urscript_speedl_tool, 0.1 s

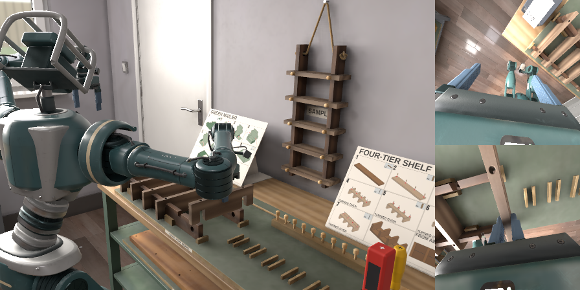R 18 501 1123, 0 100 -1, 61 -1 -79, 15. L -525 287 1535, 0 100 0, 88 0 -48, 110. Base. Camera 643, 0 28 96, 100 0 0

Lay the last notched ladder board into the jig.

speedl(in_tool([-0.001, -0.233, 0.002, 0.00, 0.00, 0.00]), a=5) # right
rq_move(236) # right
speedl(in_tool([0.000, 0.000, 0.000, 0.00, 0.00, 0.00]), a=5) # left
rq_move(0) # left
set_base([0.000, 0.000, 0.00])
